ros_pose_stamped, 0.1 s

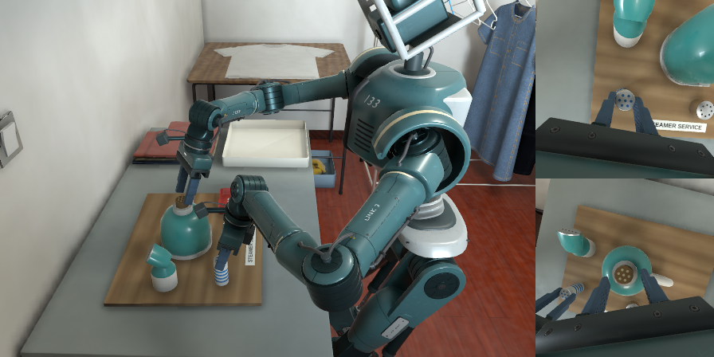R 556 48 169, 29 17 -94, 48 -87 0, 52. L 450 192 83, 32 -4 -95, -7 -100 2, 30. Base. Camera 324 1004 794, 2 -86 -52, -100 -3 0
right_pose: {position: {x: 0.5559, y: 0.0475, z: 0.1689}, orientation: {x: -0.954, y: -0.246, z: -0.165, w: 0.045}}
right_gripper: {position: 0.0523}
left_pose: {position: {x: 0.4505, y: 0.1916, z: 0.0833}, orientation: {x: 0.986, y: -0.035, z: 0.164, w: 0.015}}
left_gripper: {position: 0.0304}
base: {forward: 0.0000, left: 0.0000, turn_left: 0.000}

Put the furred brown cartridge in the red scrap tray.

right_pose: {position: {x: 0.5600, y: 0.0502, z: 0.1569}, orientation: {x: -0.954, y: -0.247, z: -0.166, w: 0.045}}
left_pose: {position: {x: 0.4505, y: 0.1915, z: 0.0828}, orientation: {x: 0.986, y: -0.036, z: 0.163, w: 0.014}}
left_gripper: {position: 0.0000}
base: {forward: -0.0002, left: 0.0000, turn_left: 0.000}
